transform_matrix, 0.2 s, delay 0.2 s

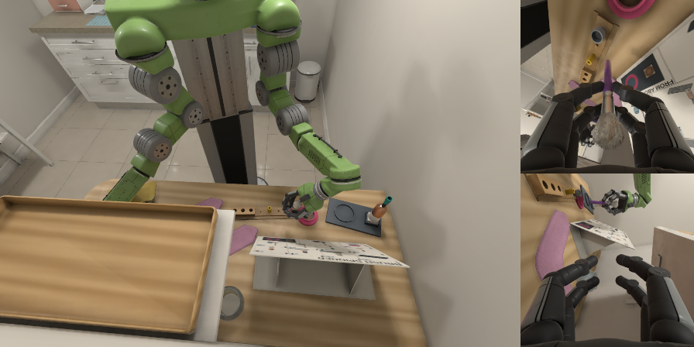R 417 -290 972, 45 89 -9, 16 2 99, 25, tips 18 -21 146, 18 21 147, -18 21 147, -18 -21 146. L 457 111 958, -21 -52 -83, 96 7 -29, 7, tips 18 12 146, 18 -11 146, -18 -7 144, -18 3 144. Base. Camera 795 -89 1706, -57 16 -81, 31 95 -3
right matrix: -0.881 0.157 0.446 0.417 0.454 0.017 0.891 -0.290 0.132 0.987 -0.086 0.972; gripper: 0.025; thumb: 0.018 -0.021 0.146; index: 0.018 0.021 0.147; middle: -0.018 0.021 0.147; ring: -0.018 -0.021 0.146
left matrix: -0.207 0.955 -0.210 0.457 0.851 0.070 -0.520 0.111 -0.482 -0.287 -0.828 0.958; gripper: 0.007; thumb: 0.018 0.012 0.146; index: 0.018 -0.011 0.146; middle: -0.018 -0.007 0.144; ring: -0.018 0.003 0.144
base: 0.000 0.000 0.000

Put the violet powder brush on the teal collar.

right matrix: -0.882 0.155 0.446 0.417 0.454 0.017 0.891 -0.290 0.130 0.988 -0.085 0.973; thumb: 0.018 -0.020 0.146; ring: -0.018 -0.020 0.146
left matrix: -0.552 0.834 -0.014 0.507 0.725 0.471 -0.503 0.222 -0.413 -0.288 -0.864 0.998; gripper: 0.000; thumb: 0.018 -0.003 0.139; index: 0.018 0.011 0.135; middle: -0.018 0.009 0.136; ring: -0.018 -0.012 0.135
